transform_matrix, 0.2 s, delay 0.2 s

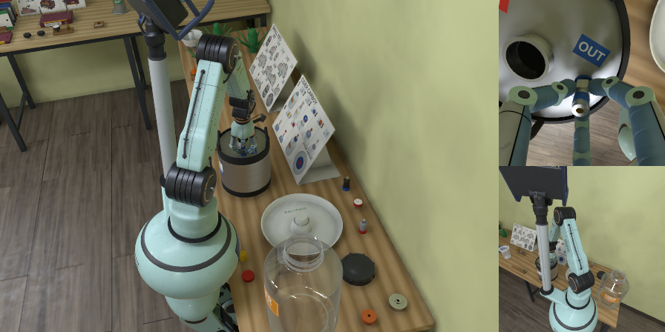R 207 399 238, -3 9 -100, -17 -98 -8, 17, tips 0 -16 146, 14 8 146, -14 9 146. Base. Camera 7 -1027 1460, 11 73 -67, 98 -21 -6
matrix: 0.984 -0.175 -0.032 0.207 -0.171 -0.981 0.091 0.399 -0.047 -0.084 -0.995 0.238; gripper: 0.017; thumb: 0.000 -0.016 0.146; index: 0.014 0.008 0.146; middle: -0.014 0.009 0.146
base: 0.000 0.000 0.000

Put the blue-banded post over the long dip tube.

matrix: 0.985 -0.170 -0.032 0.208 -0.167 -0.982 0.090 0.399 -0.047 -0.084 -0.995 0.238; gripper: 0.026; thumb: 0.000 -0.022 0.146; index: 0.019 0.011 0.146; middle: -0.019 0.011 0.146
